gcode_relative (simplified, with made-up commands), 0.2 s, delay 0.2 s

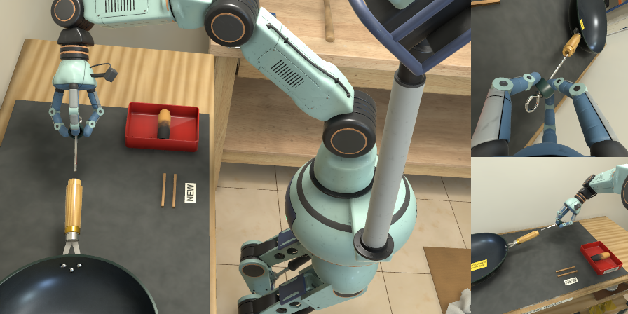R 572 94 163, -13 72 -68, 80 48 36, 17, tips 0 -25 146, 1 0 143, -20 12 146. Base. Camera 312 1032 1102, -7 -70 -72, -99 -4 13

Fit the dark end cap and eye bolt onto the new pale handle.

G91 G1 X-2.0 Y9.3 Z-3.5 A0.0 B0.0 C0.0 S1.6
M100 (index) -1.1 0.0 0.0
